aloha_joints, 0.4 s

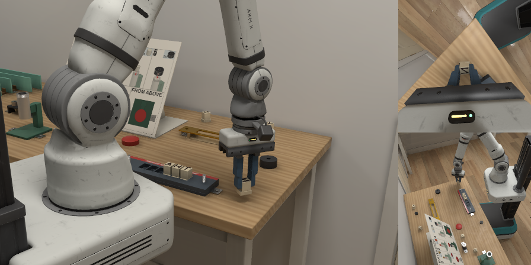R joints 10 28 137 0 15 103, 407 -59 50, 0 0 -100, -92 39 0, 21. Torso joints 515. Base. Camera -341 -649 513, 67 66 -35, 70 -71 2
[0.171, 0.485, 2.397, 0.007, 0.259, 1.797, 0.19, 0.515, 0.000, 0.000, 0.000]

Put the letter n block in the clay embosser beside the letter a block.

[-0.005, 0.331, 2.446, 0.000, 0.364, 1.767, 0.00, 0.515, 0.000, 0.000, 0.000]
